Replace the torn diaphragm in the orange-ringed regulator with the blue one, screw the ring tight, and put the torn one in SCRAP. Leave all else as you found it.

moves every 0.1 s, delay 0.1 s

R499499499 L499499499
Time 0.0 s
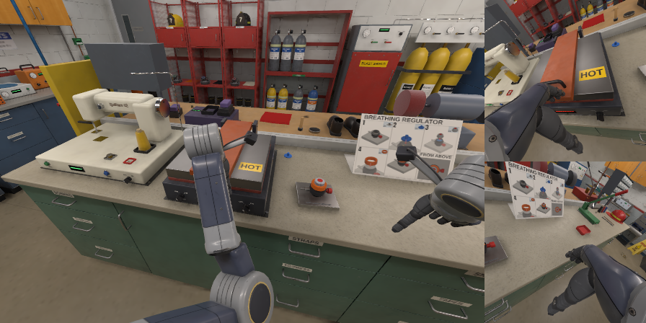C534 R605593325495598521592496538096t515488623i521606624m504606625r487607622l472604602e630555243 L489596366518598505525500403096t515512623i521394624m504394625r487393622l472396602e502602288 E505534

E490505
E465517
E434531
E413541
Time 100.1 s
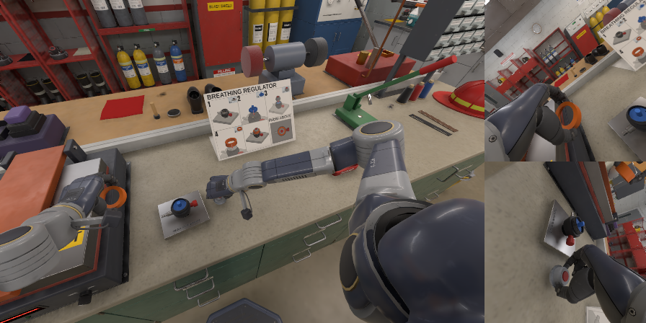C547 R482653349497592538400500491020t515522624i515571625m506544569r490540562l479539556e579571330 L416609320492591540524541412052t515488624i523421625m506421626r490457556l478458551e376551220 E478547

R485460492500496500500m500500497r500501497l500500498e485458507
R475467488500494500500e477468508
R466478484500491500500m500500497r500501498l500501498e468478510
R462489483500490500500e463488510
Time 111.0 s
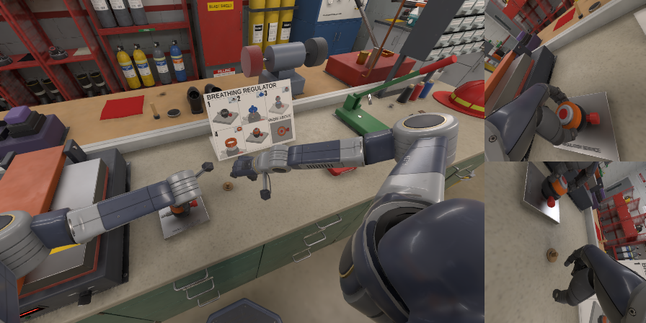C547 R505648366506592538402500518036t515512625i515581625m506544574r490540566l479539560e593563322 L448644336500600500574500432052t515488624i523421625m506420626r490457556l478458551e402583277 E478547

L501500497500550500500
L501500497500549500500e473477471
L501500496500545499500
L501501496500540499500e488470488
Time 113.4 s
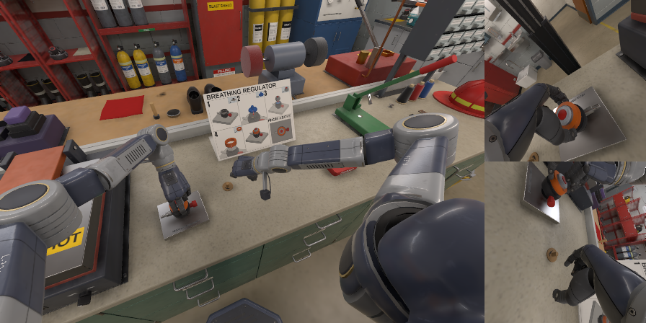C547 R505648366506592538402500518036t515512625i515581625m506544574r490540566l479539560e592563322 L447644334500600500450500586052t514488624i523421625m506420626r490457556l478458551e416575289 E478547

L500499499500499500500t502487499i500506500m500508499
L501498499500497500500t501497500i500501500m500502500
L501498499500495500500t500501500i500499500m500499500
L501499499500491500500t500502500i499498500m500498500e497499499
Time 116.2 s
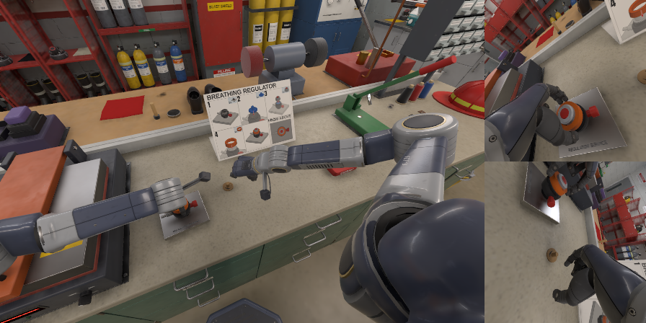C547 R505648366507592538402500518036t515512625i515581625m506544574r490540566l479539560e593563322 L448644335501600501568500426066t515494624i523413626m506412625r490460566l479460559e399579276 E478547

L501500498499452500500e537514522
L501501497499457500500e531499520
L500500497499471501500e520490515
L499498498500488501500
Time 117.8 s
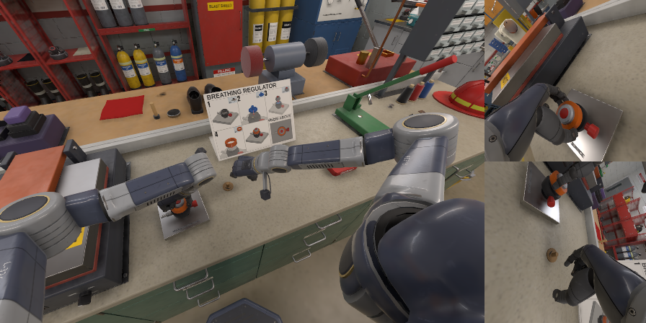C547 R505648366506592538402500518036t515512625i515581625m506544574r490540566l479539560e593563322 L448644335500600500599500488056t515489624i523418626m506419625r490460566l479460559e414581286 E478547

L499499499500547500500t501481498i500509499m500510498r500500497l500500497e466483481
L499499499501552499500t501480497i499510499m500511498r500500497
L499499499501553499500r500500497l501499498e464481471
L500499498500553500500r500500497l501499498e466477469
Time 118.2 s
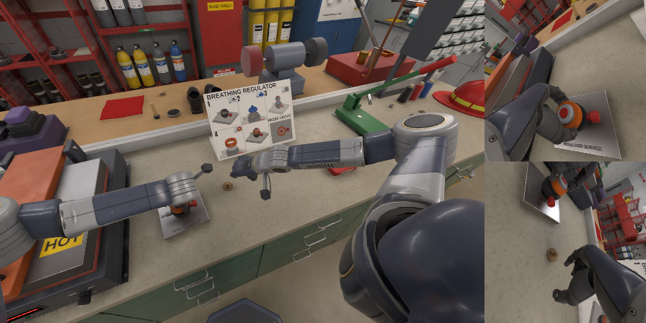C547 R505648366506592538402499518036t515512625i515581625m506544574r490540566l479539560e592563322 L448644335500600500571500430052t515487625i524419625m506420625r490460562l479460556e400574279 E478547

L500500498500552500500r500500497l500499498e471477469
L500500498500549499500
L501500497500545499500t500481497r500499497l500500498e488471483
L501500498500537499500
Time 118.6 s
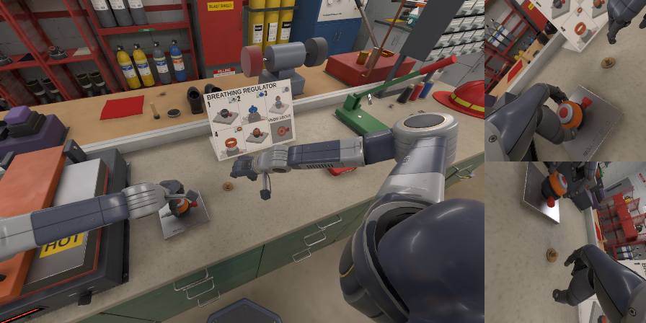C547 R505648366506592538402500518036t515512625i515581625m506544574r490540566l479539560e593563322 L448644335499600499500499400052t516487624i523419625m506420625r490460559l479459554e388564266 E478547

L500500498500527499500l500499498
L500499498500520499500r499499499
L500500498500518499500
L500500499500518500500e499505499
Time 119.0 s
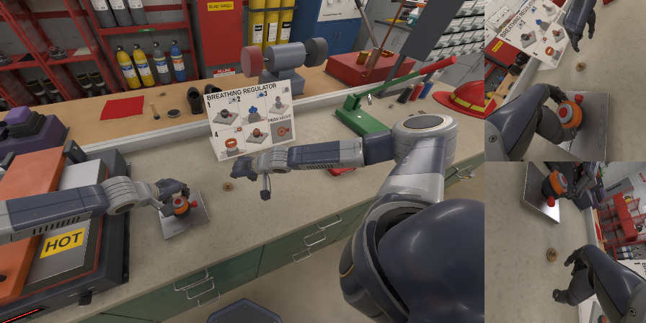C547 R505648366507592538402500518036t515512625i515581625m506544574r490540566l479539560e593563322 L448644335500600500456500410052t515486624i523418625m506419625r490459556l478458551e388552265 E478547

L500499499500519500500e489532489
L500499499499523500500e486556483
L500499499499528500500e493563486
L500499498500531499500e503556494
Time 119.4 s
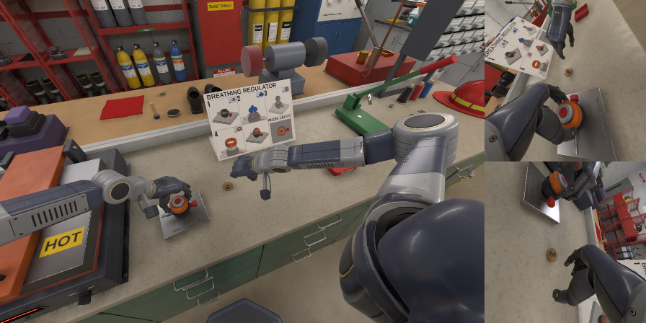C547 R505648366506592538402499518036t515512625i515581625m506544574r490540566l479539560e593563322 L448644335499600500431499428052t515486624i523418625m506419625r490458556l478458551e385562261 E478547

L500499498500536499500
L500500498500543500500
L500500498501549501500
L500500498501552500500
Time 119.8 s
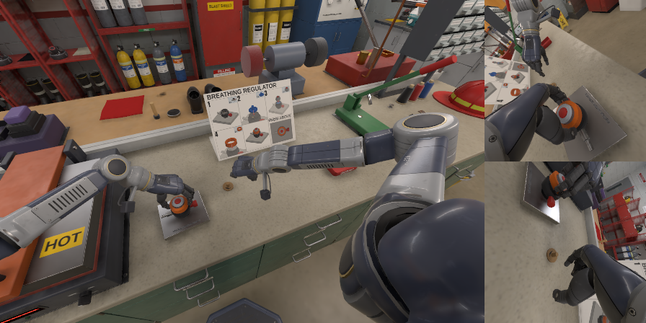C547 R505648366507592538402500518036t515512625i515581625m506544574r490540566l479539560e593563322 L448644335500600499403500475052t515486624i523418625m506419625r490458556l478458551e389580263 E478547

L500500498500553500500e540493546
L500500498500554501500
L500499498500551501500e547486539
L500499498500545500500
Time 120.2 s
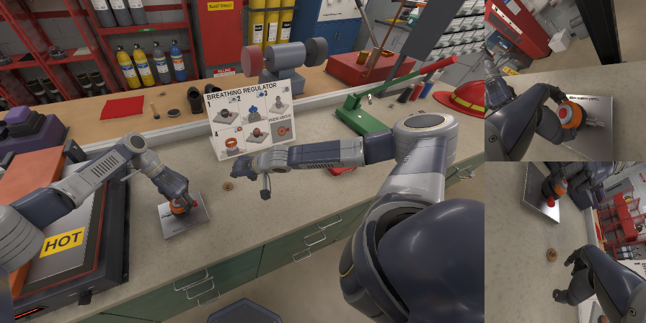C547 R505648366507592538402500518036t515512625i515581625m506544574r490540566l479539560e593563322 L448644335500600500415500552052t514487624i523419625m506420625r490458556l478458551e405579281 E478547

L499499498500534500500
L499499498500517501500
hold
hold
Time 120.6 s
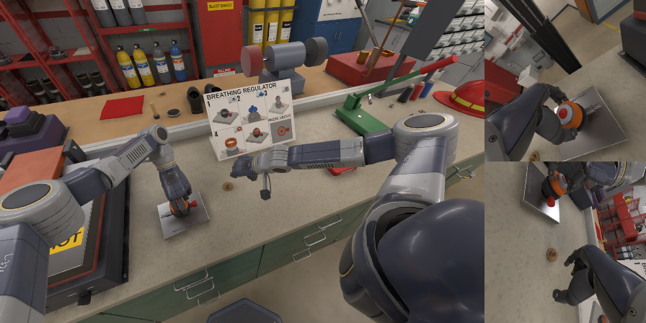C547 R505648366506592538402500518036t515512625i515581625m506544574r490540566l479539560e593563322 L448644335501600500450501586052t515487624i523419625m506420625r490458556l478458551e418576289 E478547

L499499498500499500500t501484498i499508499m500508498r500499500
L499499498500497500500t500494500i500503500m500503500
L499499498500495500500t500501500i500499500m500499500r500501500
L499499498500492500500t500502500i500498500m500498500r500501500
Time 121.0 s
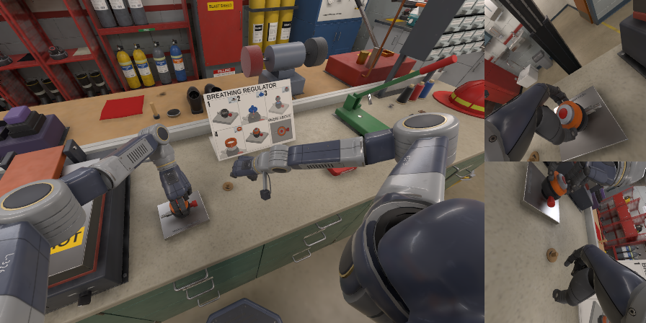C547 R505648366506592538402500518036t515512625i515581625m506544574r490540566l479539560e593563322 L448644335500600500448500586053t515488624i524419625m506420625r490458556l478458551e418576289 E478547

L499500498500480500500t501503500i500497500m500497500e484500491
L499500498500467500500t501504500i500496500m500496500
L499499498500457500500t501505500i500496500m500495500r500501502l500500502
L499499498501451500500t500503500r500501506l500501503e457506465
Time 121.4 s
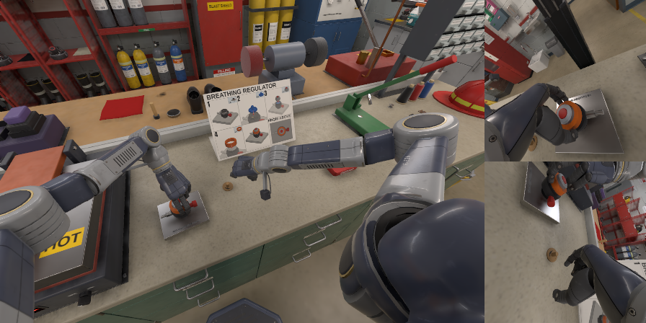C547 R505648366506592538402499518036t515512625i515581625m506544574r490540566l479539560e592563322 L448644335500600499425500566060t515491624i524415625m506416626r490459556l478458551e410577285 E478547

L499499498501449500500t500501500r500501505l500501503
L500499498500449499500l501502505e465504461
L501499499501449499500r500500502
L500499499501450500500r500500502l501501503e475488468
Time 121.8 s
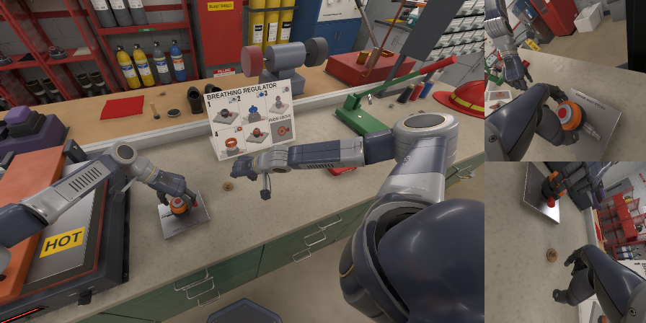C547 R505648366506592538402500518036t515512625i515581625m506544574r490540566l479539560e593563322 L448644335500600499400500496066t515494624i524413625m506413626r490460562l478460555e393579269 E478547

R500500499 L501498499501458500500r500500502l500500502e483470483
L501499499501467500500r500500502e493454499
L500500499500471500500r500500502l500500501e504441511
L500500499500475499500
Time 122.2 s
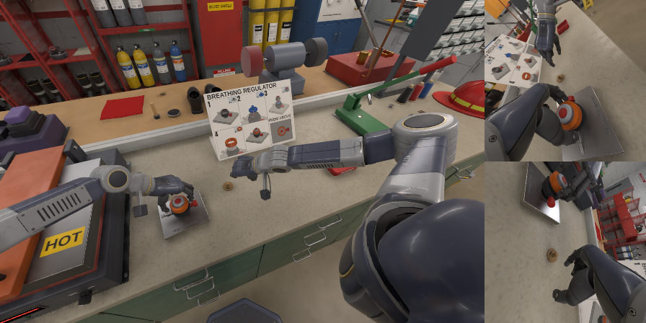C547 R505648366507592538402500518036t515512625i515581625m506544574r490540566l479539560e593563323 L448644335499600500422499437066t515494624i524413625m506413626r490460564l478461559e385566261 E478547

L500500499501482499500r500500501e516459516
L501499498500487500500
L500499498500488500500e523467517
L500499499500489500500e519477513
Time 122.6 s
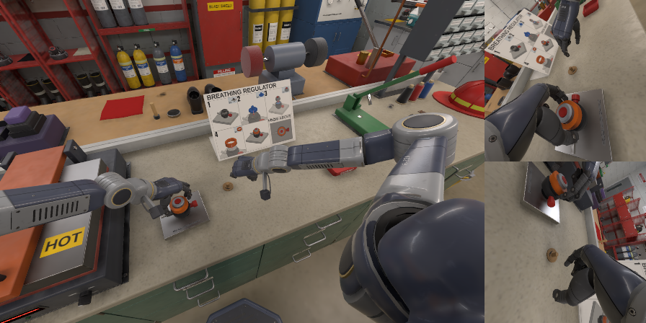C547 R505648366507592538402500518036t515512625i515581625m506544574r490540566l479539560e593563322 L448644335500600500444500417066t515494624i524413625m506413626r490460566l479461559e392545268 E478547

L502500498500489500500
L502500497500489500500
L500500498500489499500
L498499499500489500500
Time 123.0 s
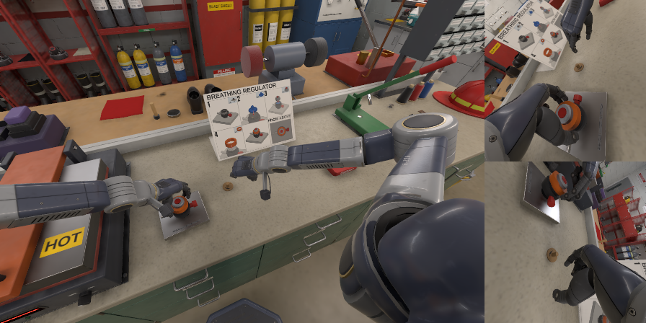C547 R505648366506592538402500518036t515512625i515581625m506544574r490540566l479539560e592563322 L448644335500600500458500409066t515494624i524413625m506413626r490460566l479461559e394542270 E478547

L500500499500485500500e493520497
L501500499500471500500
L501499499500458501500e500537508
L499498500500451501500e514529521
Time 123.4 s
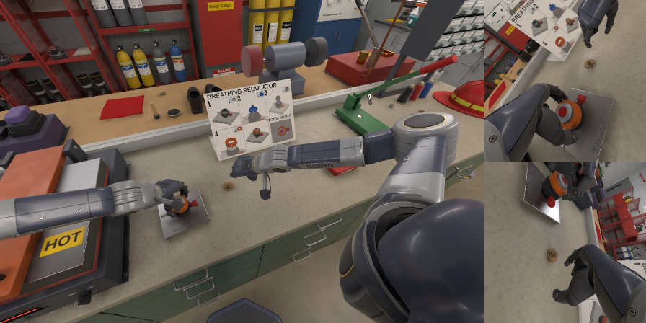C547 R505648366507592538402500518036t515512625i515581625m506544574r490540566l479539560e593563322 L448644335501600499486499401066t515494624i524413625m506413626r490460566l479461559e390552268 E478547

L500499500501449500500e525523530
L501500499500448501500
L501500499499448501500e535521531
L500501498499449500500
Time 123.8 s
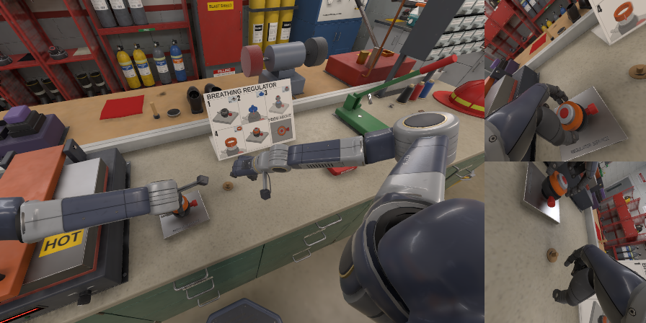C547 R505647366507592538402500518036t515512625i515581625m506544574r490540566l479539560e593562323 L448643335501600500559500419066t515494624i524413625m506413626r490460566l479461559e398564278 E478547

L500500498499450501500e536519523
L501500497499454501500
L501500498500462500500e526513513
L500501498499478500500
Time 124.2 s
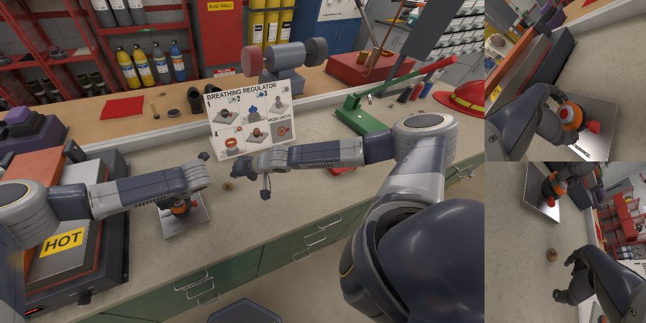C547 R505648366506592538402500518036t515512625i515581625m506544574r490540566l479539560e592563322 L448644335500600500598500481066t515494624i524413625m506413626r490460566l479461559e412573287 E478547

L500499498499493500500
L499499498500499500500
hold
Lt500496500i500504500m500504500
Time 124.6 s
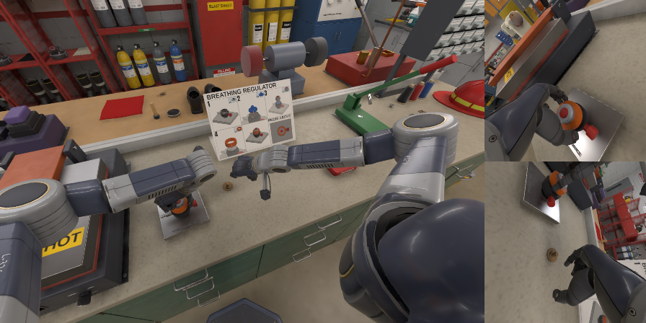C547 R505648366506592538402500518036t515512625i515581625m506544574r490540566l479539560e592563322 L448644335500600500600500501066t515494624i524413625m506413626r490460566l479461559e416574289 E478547

L500500499500501500500t500495500i500505500m500505500
Lt500495500i500505500m500505500
L499499499500502500500t500495500i500505500m500505500
L499499499i500505500m500505500
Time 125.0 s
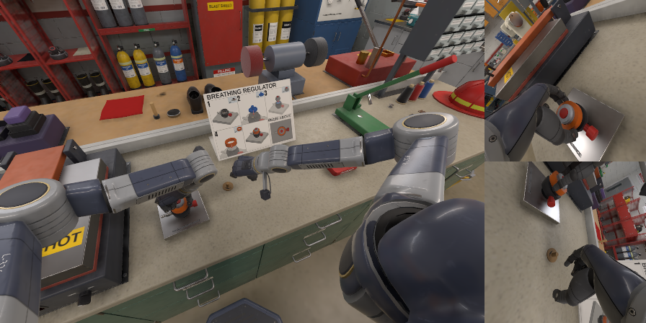C547 R505648366506592538402500518036t515512625i515581625m506544574r490540566l479539560e592563322 L448644335500600500600500500057t515490624i524418625m506417626r490460566l479461559e416574289 E478547

L499499499501503500500t500499500i500501500m500501500
L500499498501506500500t500492500i500503500m500503499r500500499l500500499
L500500498500513500500t501484498i499506499m500506498r500500497l500500497
L500500499500522500500t501480497i499509499m500509498l501500497
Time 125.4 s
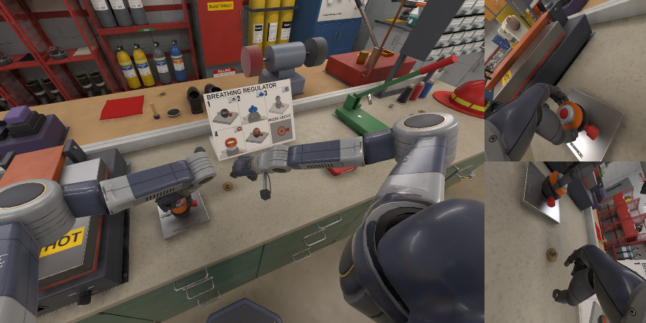C547 R505648366506592538402500518036t515512625i515581625m506544574r490540566l479539560e593563322 L448644335500600500600500494055t515489625i524419625m506419626r490460566l479461559e415574289 E478547

L499499499500536500500r500500497e478486489
L499499499500547500500t500481497i500511499m500511498r500500497l501499498e470480483
L499499499500551500500l500500498e465477477
L499499499500552499500t500480497m500510498r500500497l500500498
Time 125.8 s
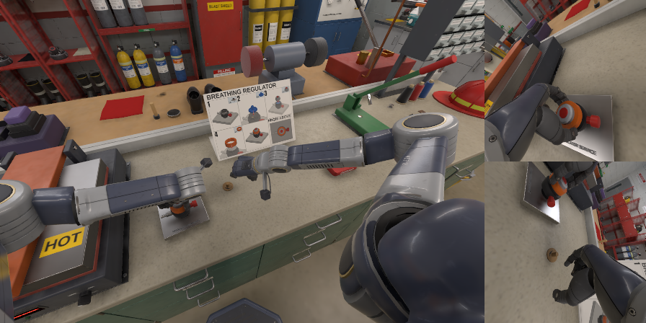C547 R505648366506592538402499518036t515512625i515581625m506544574r490540566l479539560e592563322 L448644335500600500584500445053t516488624i524420625m506420625r490460562l479460556e406569284 E478547

L500499499500553499500l500500498e466479468
L500499498500553500500r500499497l500499498
L500500498500552500500e479473474
L500500497500549499500e492464485
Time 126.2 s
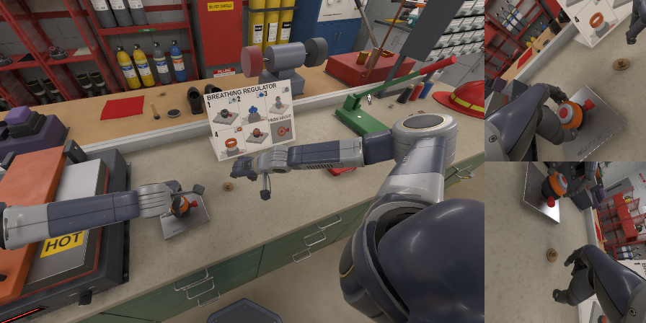C547 R505648366506592538402500518036t515512625i515581625m506544574r490540566l479539560e593563322 L448644335499600499518500402052t515487624i524420625m506420625r490460559l479460553e392560271 E478547

L500499498500535499500r500499499l500499499
L500499498500520499500
L500500498500513499500
L500500498500511499500t501482498i498511499r499499499l500500499
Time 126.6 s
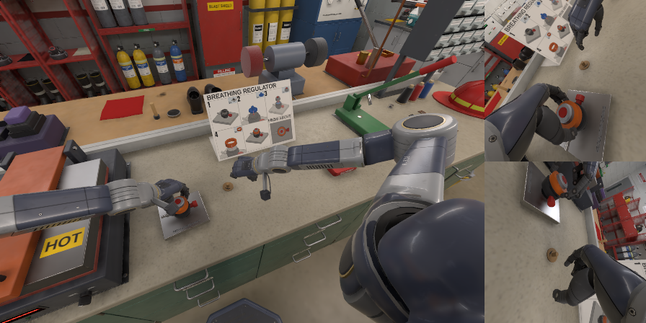C547 R505648366506592538402500518036t515512625i515581625m506544574r490540566l479539560e593563322 L448644335499600500464500407052t515487624i524419625m506419625r490459557l478459552e391547268 E478547

L499499499500510500500e511486507
L499499499500510500500e497506498
L500500499500511500500
L500500498499512500500
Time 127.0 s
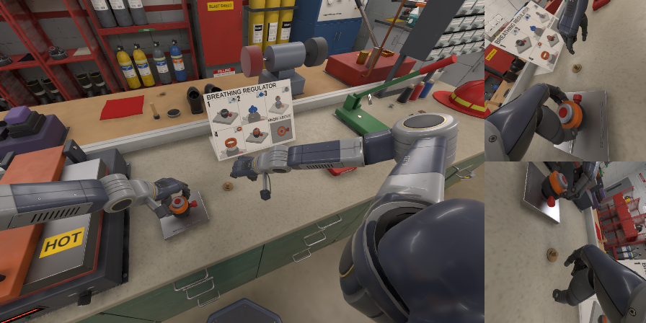C547 R505648366506592538402499518036t515512625i515581625m506544574r490540566l479539560e592563322 L447644335500600501449500414053t516487624i523419625m506419625r490458556l478459551e393542269 E478547

L500500498499513500500e481542485
L500500498500520500500e481557481
L500499498500528500500e489567483
L500499498500531499500e500562491
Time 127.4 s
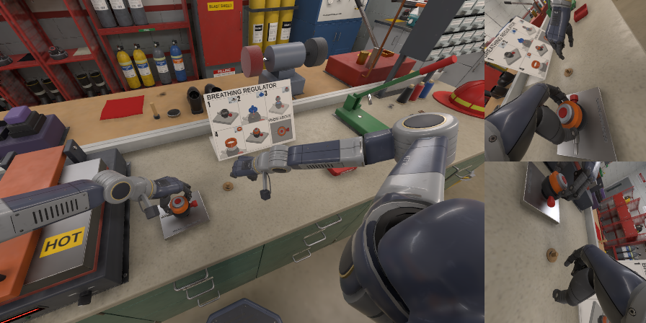C547 R505648366506592538402500518036t515512625i515581625m506544574r490540566l479539560e593563322 L448644335499600500431500428053t516487625i523419625m506419625r490458556l478459551e386559262 E478547

L500500498500536500500
L500500498500545501500
L500500498500550500500
L499500498500552500500e534502541
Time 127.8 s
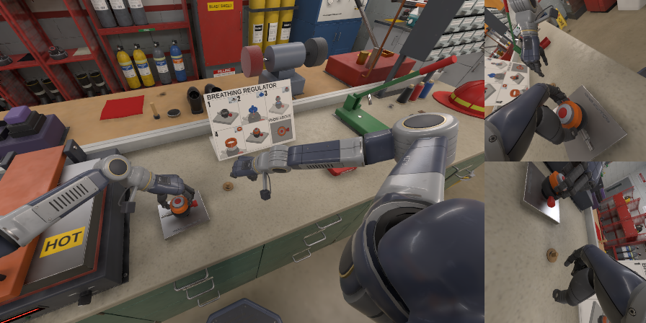C547 R505648366507592538402500518036t515512625i515581625m506544574r490540566l479539560e593563322 L448644335500600500403500476053t515487625i523419625m506419625r490458556l478459551e389579264 E478547

L499500498500553500500
L500500498500554501500e546488543
L500500498500551501500
L499499498500545500500e544490530
